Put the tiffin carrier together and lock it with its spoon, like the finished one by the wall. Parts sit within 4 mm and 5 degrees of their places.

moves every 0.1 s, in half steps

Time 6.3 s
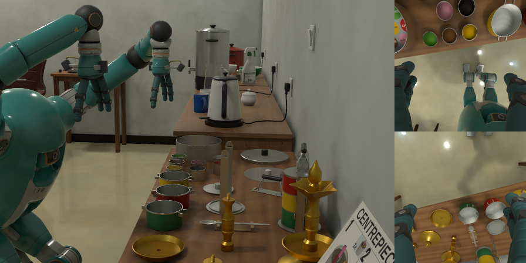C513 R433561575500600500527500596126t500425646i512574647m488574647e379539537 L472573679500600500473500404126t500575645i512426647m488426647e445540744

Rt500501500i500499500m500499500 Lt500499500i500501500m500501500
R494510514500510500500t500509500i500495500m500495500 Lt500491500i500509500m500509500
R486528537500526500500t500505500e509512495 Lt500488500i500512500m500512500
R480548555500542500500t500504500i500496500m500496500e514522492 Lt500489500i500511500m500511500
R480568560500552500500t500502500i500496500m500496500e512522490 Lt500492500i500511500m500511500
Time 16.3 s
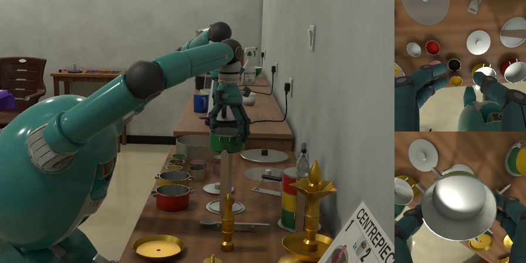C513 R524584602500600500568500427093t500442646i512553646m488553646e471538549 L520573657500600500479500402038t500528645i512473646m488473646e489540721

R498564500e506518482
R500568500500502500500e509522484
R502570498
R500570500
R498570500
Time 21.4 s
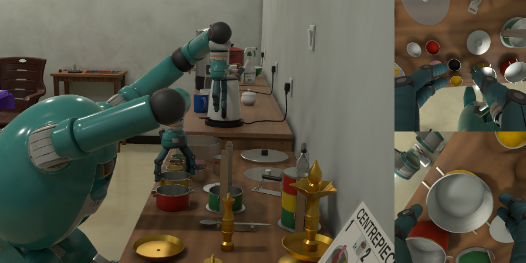C513 R484625638500600500578499563112t500435645i512564647m488564647e483556562 L520573657500600500479500402038t500528645i512473646m488473646e489540721

R500530500
R500520498
R500506500
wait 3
Rt500506500i500496500m500496500
Rt500507500i500495500m500495500
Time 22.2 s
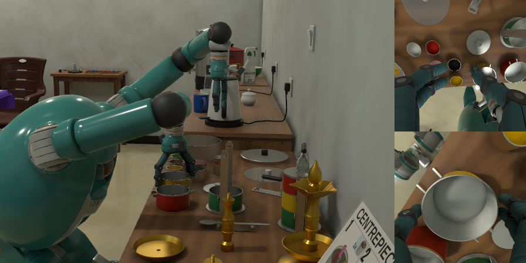C513 R484628637500600500578500563107t500438645i512562647m488562647e484558562 L520573657500600500479500402038t500528645i512473646m488473646e489540721

Ri500495500m500495500
Ri500495500m500495500
Ri500495500m500495500
Rt500501500i500495500m500495500
Rt500502500i500495500m500495500
Ri500495500m500495500
Ri500498500m500498500
Rt500506501i500496501m500496501
Rt500511502i500494501m500493501
Ri500493501
R500498500t500512500i500491500m500491500
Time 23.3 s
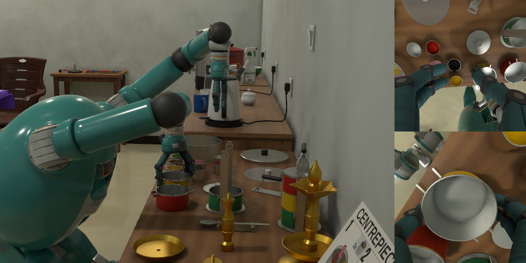C513 R484628637500600500578500563094t500443646i512554647m488554647e484558562 L520573657500600500479500402038t500528645i512473646m488473646e489540721

R500490500t500512500i500490500m500490500
R500478500500502500500
R502458500500514500500t500511501e489472498
R503440497500528500500e483458496
R507420494500542500500e478450492
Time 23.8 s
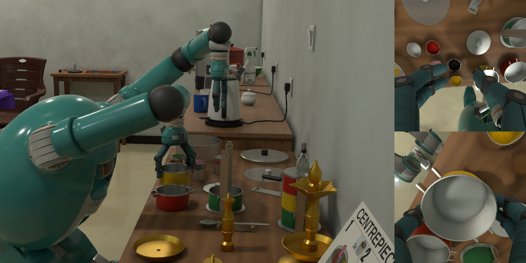C513 R484620637500600500584500555093t500442645i512553647m488553646e482553562 L520573657500600500479500402038t500528645i512473646m488473646e489540721

R510406492500552500500e474448491
R517402484500558500500
R524404479500560502500e480468484
R535408470500560502500e484476481
R541416463500560500500
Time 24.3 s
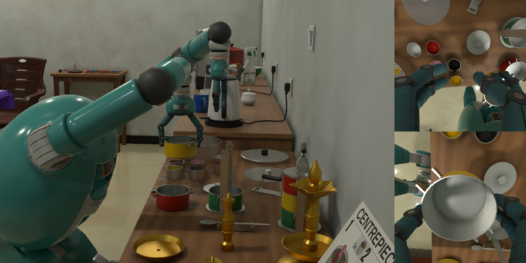C513 R490595632500600501600500505093t500442645i512553647m488553646e476542558 L520573657500600500479500402038t500528645i512473646m488473646e489540721

R549424453498560500500
R556434447498558500500
R563444442500556500500
R567452439500556500500
R570464436498556500500
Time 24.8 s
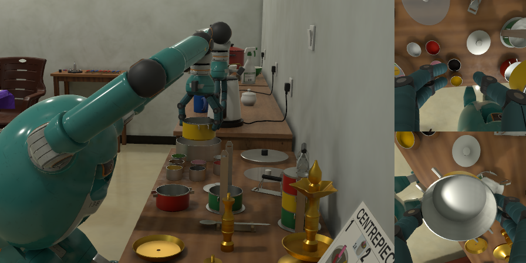C513 R505578618499600501588501453093t500442645i512553647m488553646e472537553 L520573657500600500479500402038t500528645i512473646m488473646e489540721

R572474434498554498500e492492493
R566494437500544498500e498500490
R560508444500530498500e504510489
R548516457500514500500
R533512471
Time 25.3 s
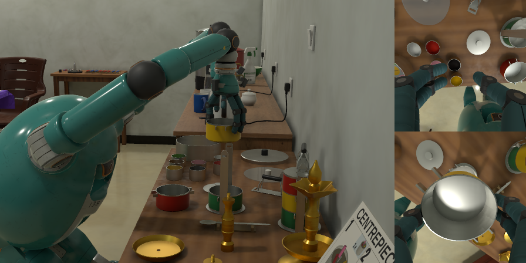C513 R522576603500600500567501426093t500442645i512553647m488553646e472539551 L520573657500600500479500402038t500528645i512473646m488473646e489540721

R517506484
R505502495
hold
hold
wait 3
R498498502
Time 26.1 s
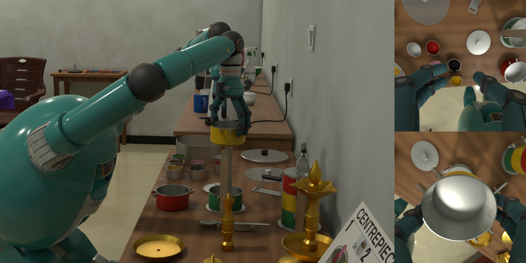C513 R524577601500600500567500426093t500442645i512553647m488553646e473540550 L520573657500600500479500402038t500528645i512473646m488473646e489540721

hold
hold
hold
R498506502
R497516503500500498500
R497532503
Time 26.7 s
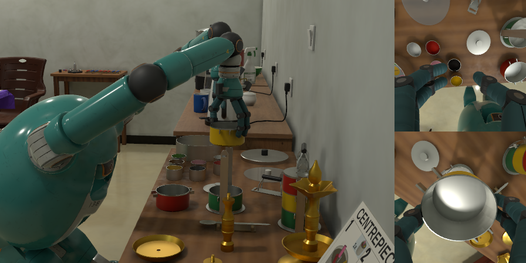C513 R524579602500600500567500426093t500442645i512553647m488553646e473540550 L520573657500600500479500402038t500528645i512473646m488473646e489540721

R498548500
R500562500
R500570500e506522480
R500572500e506522482
R500572498e509526484
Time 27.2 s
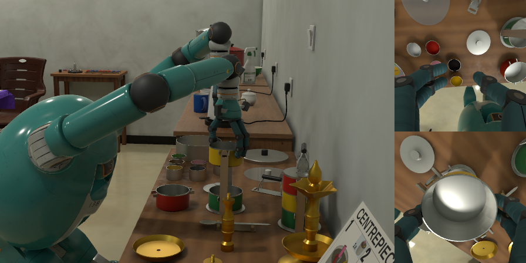C513 R524595602501600500567500426093t500442645i512553647m488553646e475546545 L520573657500600500479500402038t500528645i512473646m488473646e489540721

R500574498e509528484
R500572500
R500562500
R500550500
R500534500
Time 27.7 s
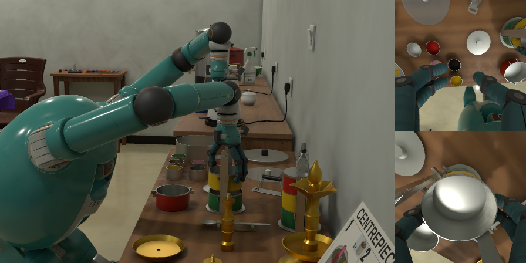C513 R524613602501600500567500426093t500442645i512553647m488553646e477553542 L520573657500600500479500402038t500528645i512473646m488473646e489540721

R500522500
R500510500
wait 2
Rt500506500i500496500m500496500
Rt500500501i500500501m500500501
Rt500498500i500501500m500501500
Rt500497500i500502500m500502500
R500500500t500497500i500504500m500504500
Rt500494500i500508500m500508500
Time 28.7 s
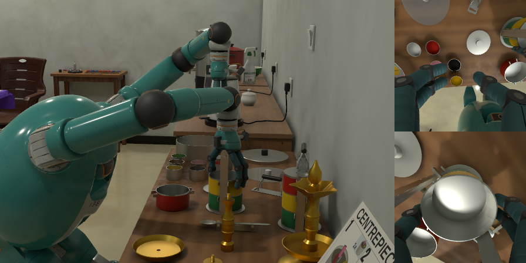C513 R524615602501600500567500426100t500439645i512556647m488556647e478554542 L520573657500600500479500402038t500528645i512473646m488473646e489540721

Ri500508500m500508500
R500490500t500497500m500506500
R498460500
R498428500
R498402500500498500500t500501500e483454516
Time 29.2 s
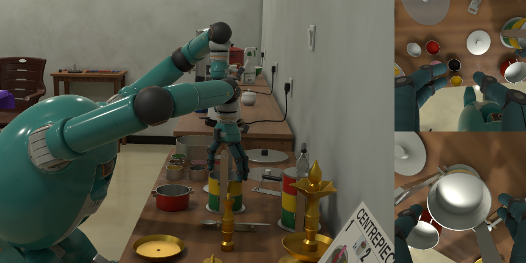C513 R523607602501600500567500426112t500434645i512563647m488564647e476551542 L520573657500600500479500402038t500528645i512473646m488473646e489540721

R494392499500496500500
R482388502500492500500
R468398503498490500500
R450422505498490500500
R431452504500490500500e470466482
